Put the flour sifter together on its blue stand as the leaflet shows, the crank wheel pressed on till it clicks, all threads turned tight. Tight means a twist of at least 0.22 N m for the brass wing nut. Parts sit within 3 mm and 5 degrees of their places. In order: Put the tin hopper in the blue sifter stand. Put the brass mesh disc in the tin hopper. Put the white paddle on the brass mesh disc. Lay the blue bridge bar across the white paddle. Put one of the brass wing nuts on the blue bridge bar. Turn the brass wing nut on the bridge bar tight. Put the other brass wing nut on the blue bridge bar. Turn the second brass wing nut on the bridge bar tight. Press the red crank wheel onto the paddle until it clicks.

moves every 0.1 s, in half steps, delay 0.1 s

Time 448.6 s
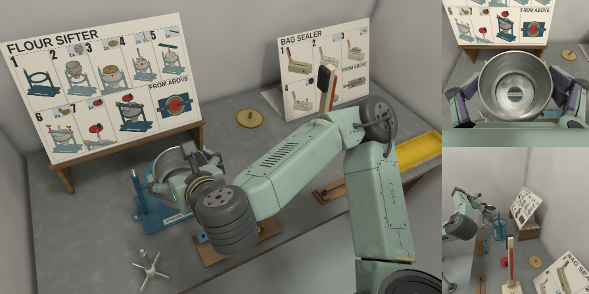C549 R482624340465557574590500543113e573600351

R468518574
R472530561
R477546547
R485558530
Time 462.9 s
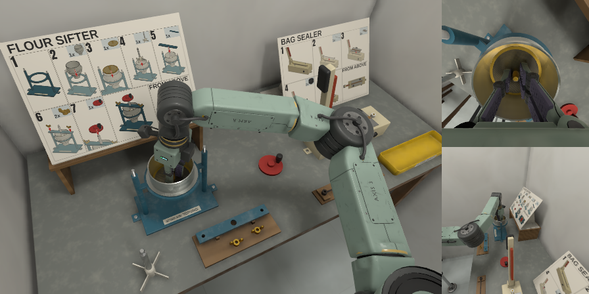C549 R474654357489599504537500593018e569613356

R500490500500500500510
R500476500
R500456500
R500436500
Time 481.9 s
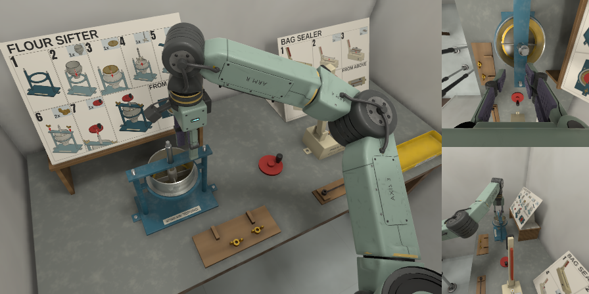C549 R487628358500600500458499591034e573596351

R559554433500506498500
R553572436500506498500
R551580436498506500500
R552584438498506500500
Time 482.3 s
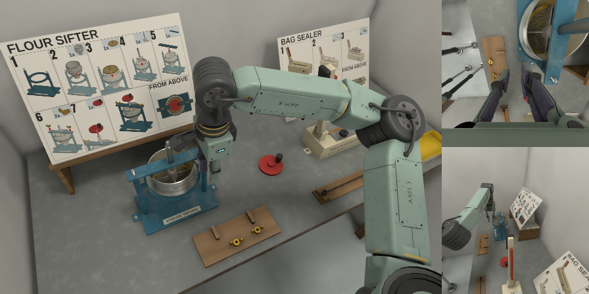C549 R500638346500600501462499592023e587599351

R550586442498506500500
R546588445498506498500
R545588447498506498500
R539580454498506500500
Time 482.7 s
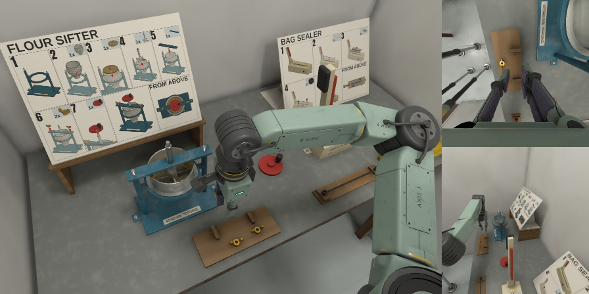C549 R510656333500600501466499594023e598606351

R528568465e524534501
R518552478498502500500e512530503
R507532491
R502518498
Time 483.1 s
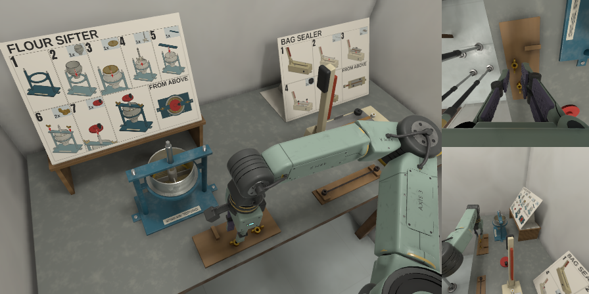C549 R516670326500600500469500595023e603613351

R500506500
hold
hold
R500508502
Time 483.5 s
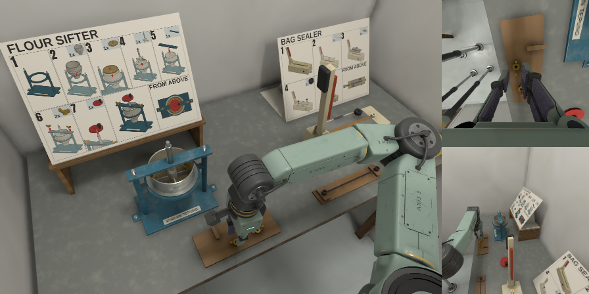C549 R517673325500600500469500595023e603614351

R500520502
R500532502
R500538502
R500536500
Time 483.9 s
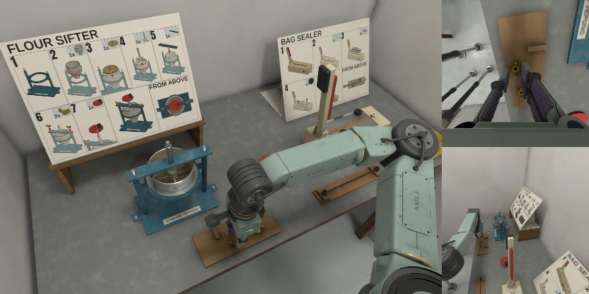C549 R517677326500600500469500595023e603616352

R500530500
R500520500
R500512500500500500477
R500506500
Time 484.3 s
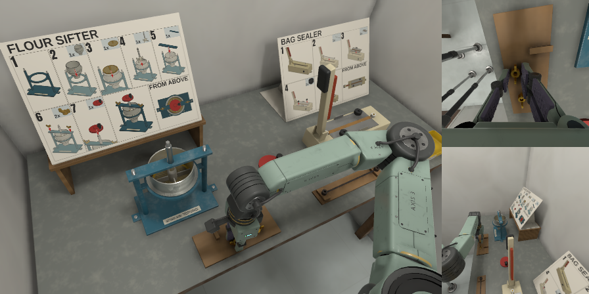C549 R517683326500600500469500595023e603619352

R500504500
hold
hold
R500488500
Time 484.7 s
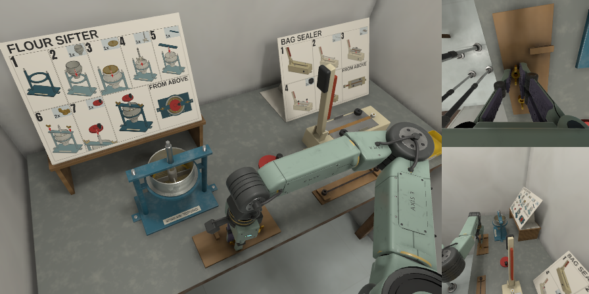C549 R517684326500600500469500595015e603619352

R498472500500498500500
R488448501500492500500
R476432503500484500500
R456422507500472500500
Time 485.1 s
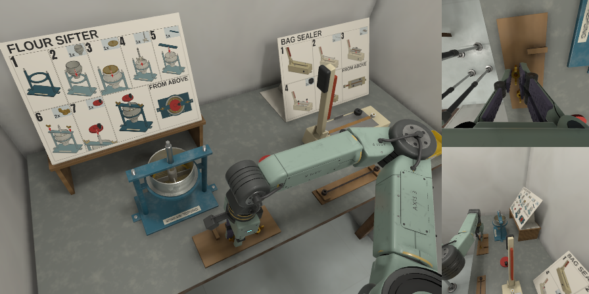C549 R515676326500600500465500594014e603617352

R441418510500460500500
R429416514500454500500
R425416514500452500500
R425418512500452500500
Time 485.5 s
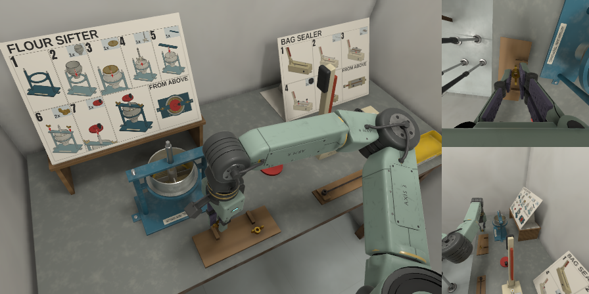C549 R503659328500600500440500580014e591610354

R425420514502452500500
R423422516502452500500
R424428520500454500500
R419440529500454502500
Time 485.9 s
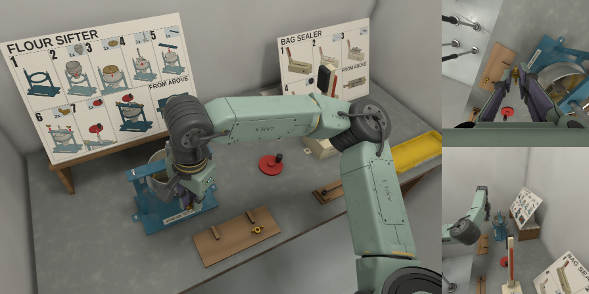C549 R487642332501600500416501555014e574605354

R413452537502452502500
R410460542502452502500
R408466546502454502500
R413470548502456502500
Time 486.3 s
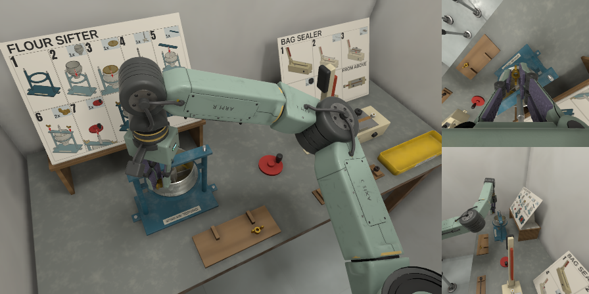C549 R469632339500600499403501523014e555602351

R418476543502458502500
R443494530502470502500
R468510518504484502500
R487518509504494502500
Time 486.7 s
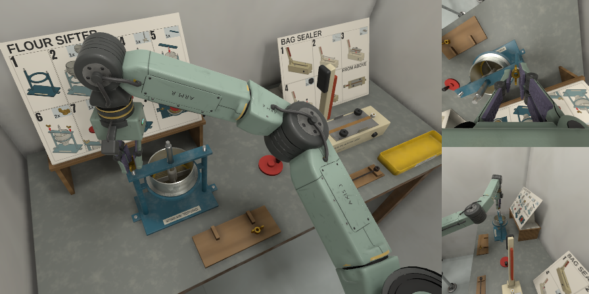C549 R455628347500600499400500498014e539601345

R496514504
R500508502500500500500
hold
hold
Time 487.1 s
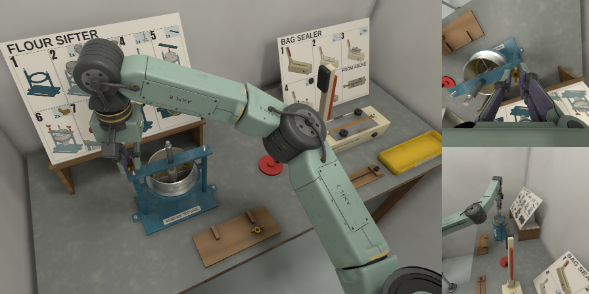C549 R454630347500600500400500496014e538602345

hold
R500504500
R500506500498500498500e500494498
R500510500e502490498
R500510500e504492500
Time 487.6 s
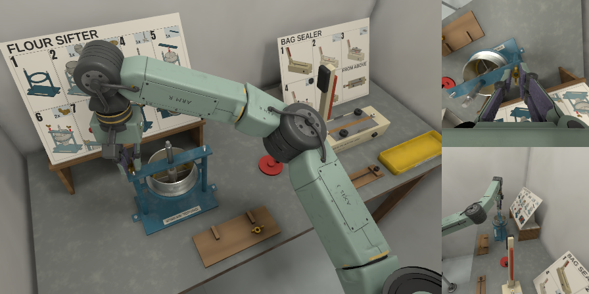C549 R454631348501600499400501496014e538602345

R500514500e504496502
R500514500
R500512500
R500510500
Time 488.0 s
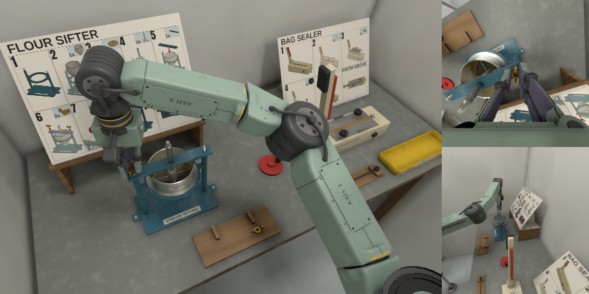C549 R454634347501600499400501496014e539601345

R500506500
hold
hold
R500504500500532498500
R500504500500566498500
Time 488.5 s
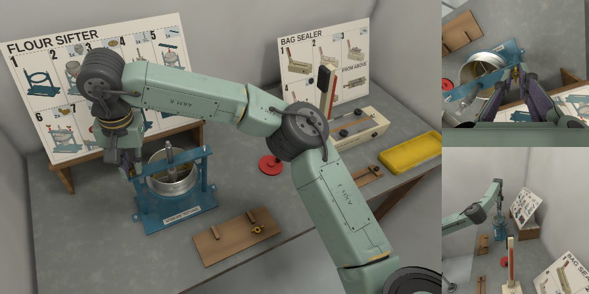C549 R454635347501600499400501496014e539601346

R500504500502596498500
R500504500502612498500
R500504500502624498500
R500504500502626498500
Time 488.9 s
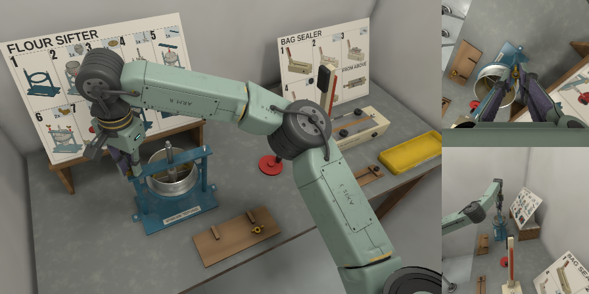C549 R454635347501600499416501554014e540599345

R500504500502626498500
R500504500502624498500
R500504500502626498500
R500504500502624498500
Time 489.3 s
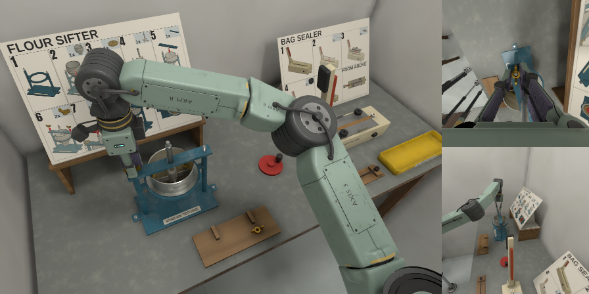C549 R454635347501600499489501599014e541595343

R498504500502626498500e502492496
R498504500502626498500e498498498
R498504500502628498500
R500504500502622498500e498502500
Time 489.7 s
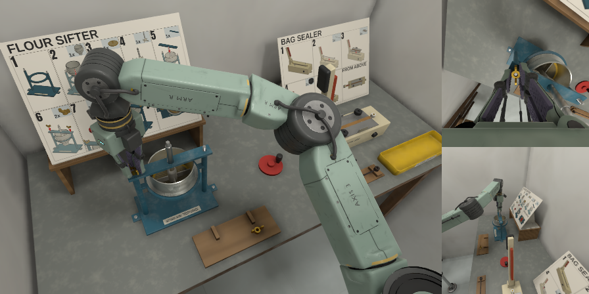C549 R453635347501600499570500571014e541593342

R500504500502608498500
R500504500502580498530
R500504500502524498500
R500502500500466500500
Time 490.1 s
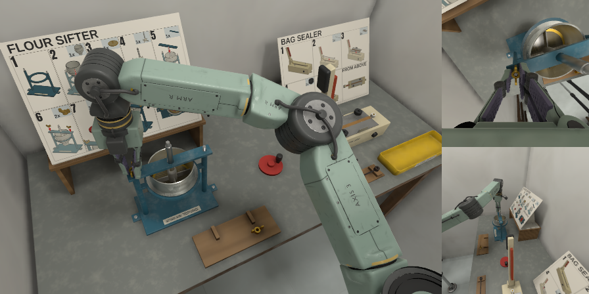C549 R453635347501600499600499505016e541592342

R500498500498416500500
R500498500498390500500
R500498498498378500500
R500498500498376502500
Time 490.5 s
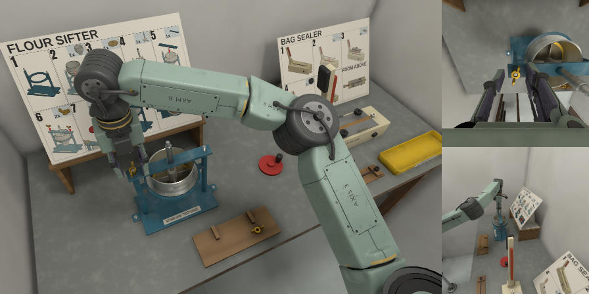C549 R453635347502600499587499550045e540594343

R502498500498376502500
R502500500498376502500
R502500500498376500500
R500500500498378500500
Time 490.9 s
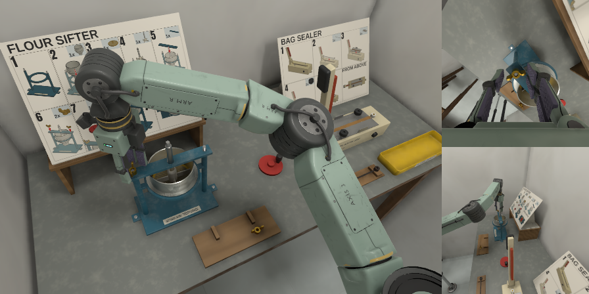C549 R454635347501600499515501599045e540598345

R500500500500380500500
R500500502500378502500
R500500502498376502500
R500502502498380500460
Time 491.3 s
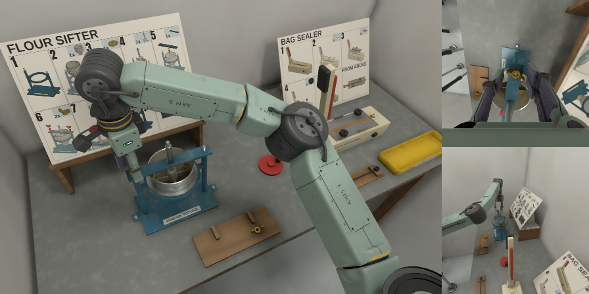C549 R454635347501600499434501575045e539602346

R500500500498398500460
R500500498500430500460
R500500500500490500460
R500500500500548500500e504486498
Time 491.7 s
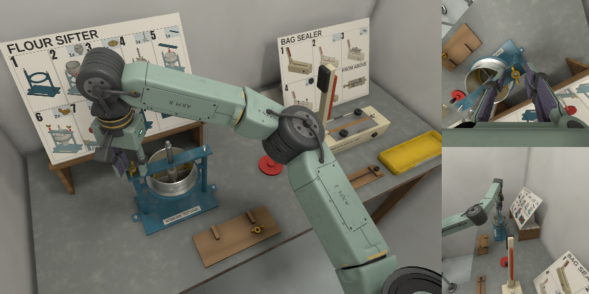C549 R454635347501600499401501514034e538604346

R500500500502590498500
R500500498502612498500
R500500498502622500500
R500500498502626500500
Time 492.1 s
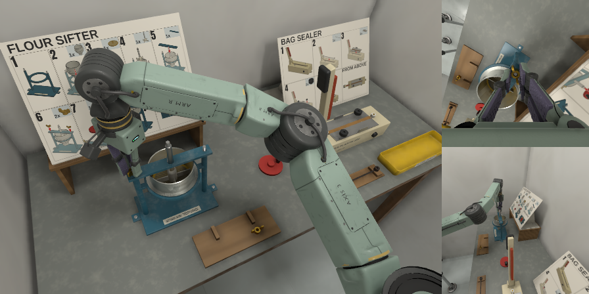C549 R454635347502600499421502561015e539601345

R500500498502622498500
R500500498502624498500
R500500498502622498500
R498500500502624498500
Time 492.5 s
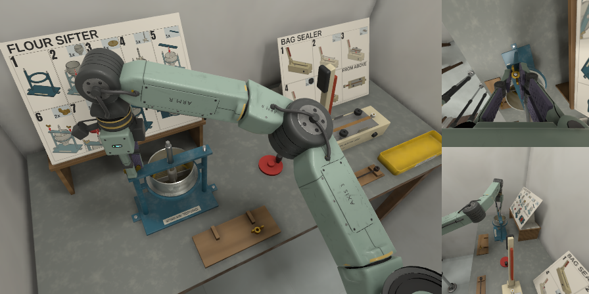C549 R454635347501600499499501600014e540598344

R498500500504624498500
R498500500504626498500
R498500500504624498500
R498500500502620500500e500496498
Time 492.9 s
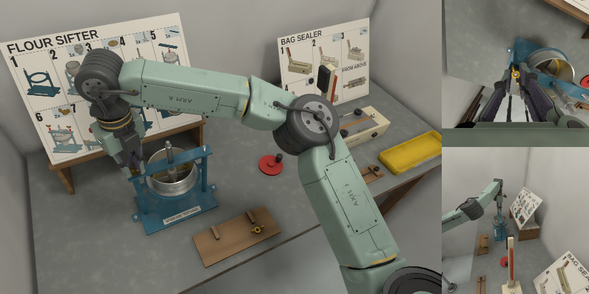C549 R453635347501600499577500564014e541593343

R498500500502608500500
R498500500502586500500
R498500500502550500500
hold
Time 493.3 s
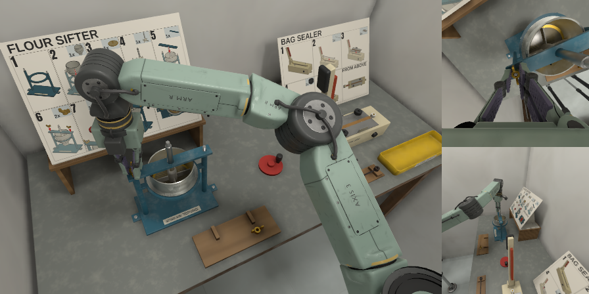C549 R453635347501600499600499495014e541592342

hold
hold
R498500500500472500530
R500500500500442500500
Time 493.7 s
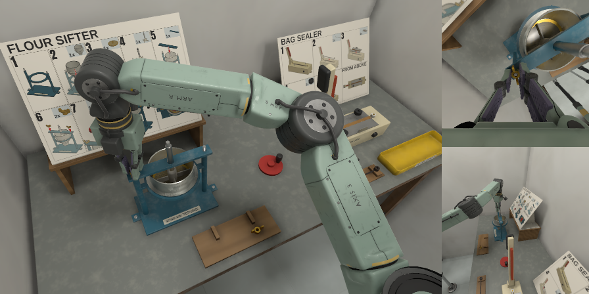C549 R453635347501600499599499485014e541591342

R500500498500410500500
R500500500498388500500
R500500500498376500500
R500500500498380502500
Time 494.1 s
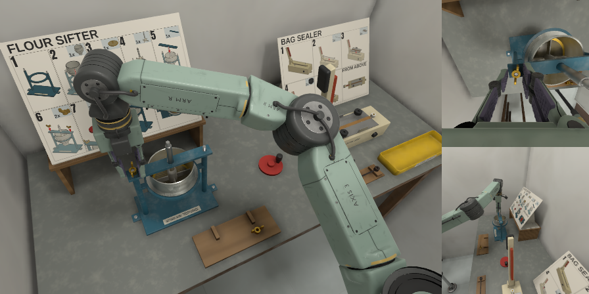C549 R453635347501600499590499543033e540594343

R502500500498376502500
R502500500498376500500
R502500502500376500500
R500500500498376502500
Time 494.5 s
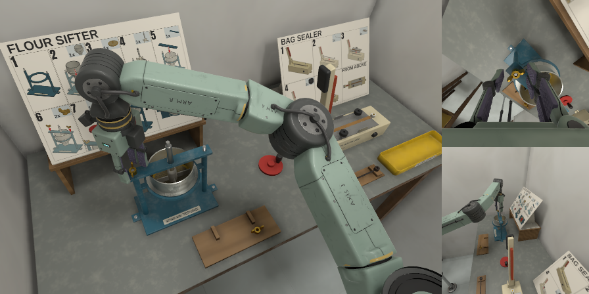C549 R454635347501600499525501597045e540598345

R500500500498378502500
R500500500498378500500
R500500500500376500500
R500500500498382500460e500502500
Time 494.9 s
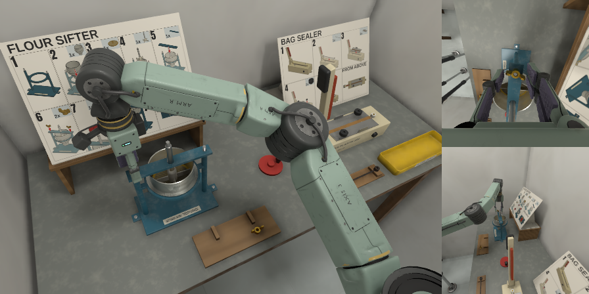C549 R454635347501600499440502580044e539602346

R500500502498400500460
R500500502500428500460
R500502500500490500461
R500500498500548500500
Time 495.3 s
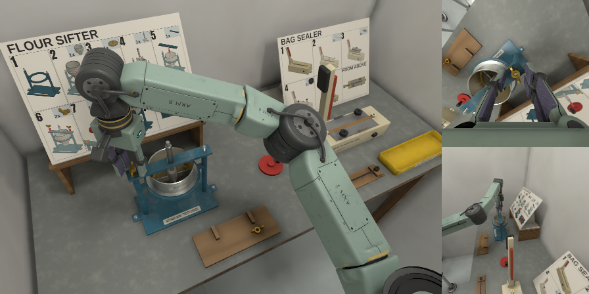C549 R454635348502600499402502522032e538603346

R500500500502592500500
R502498498502614500500
R500498498502622500500
R500498498502622498500
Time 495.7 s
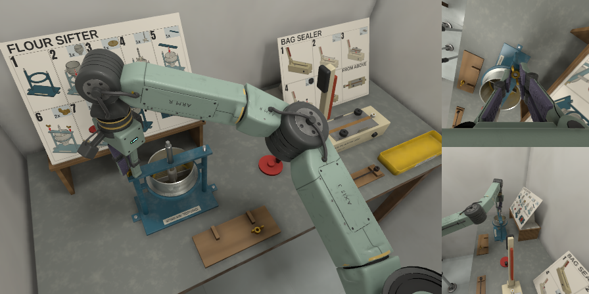C549 R454635347501600499428501569015e539601346

R500498498502624498500e505472489
R500498498502622500500
R500498500502622500500
R500498500502624498500
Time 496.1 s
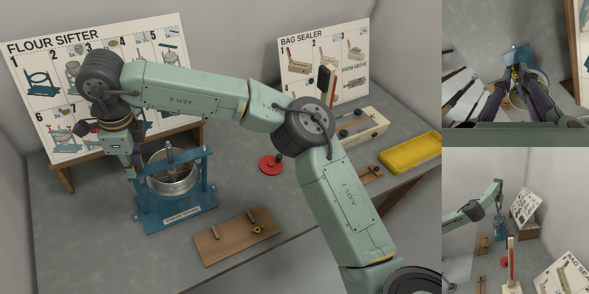C549 R454635347501600499508501600014e541596344

R498498500502622498500
R498498498504622498500e497488492
R498498500504622498500e496498496
R498498500502620498500
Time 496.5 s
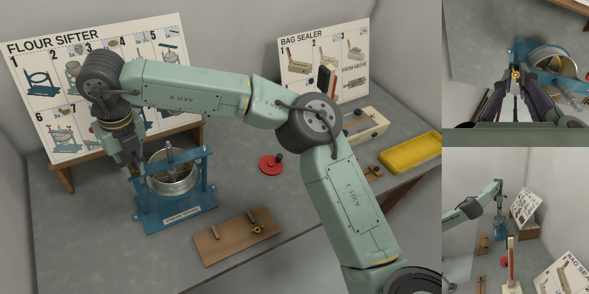C549 R453635347501600499582500557014e541592342

R498498500502606498500e496506500
R498498500502578498530
R498498500500522500500
R500498500500464500500
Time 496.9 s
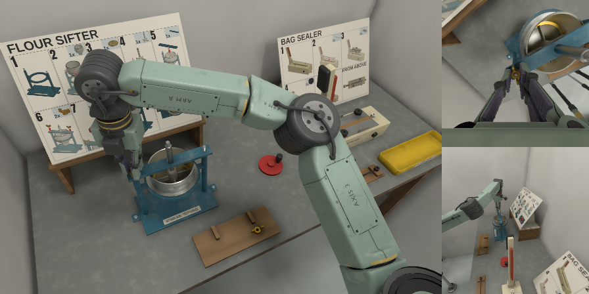C549 R453635347501600499599499486017e541593342

R502502500498418500500
R502502500498390500500
R500502500498378500500
R500500500498378502500
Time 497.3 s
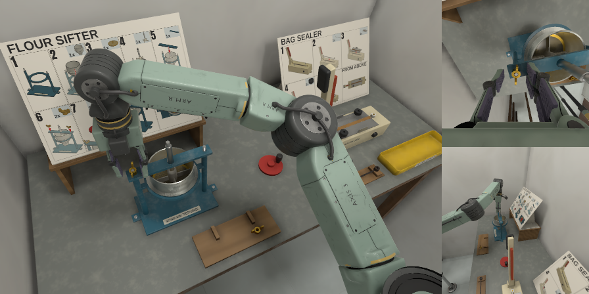C549 R453635347501600499594499534045e540596344

R500500498498378502500
R502500500500378500500
R502500500500376500500
R502500500498378500500
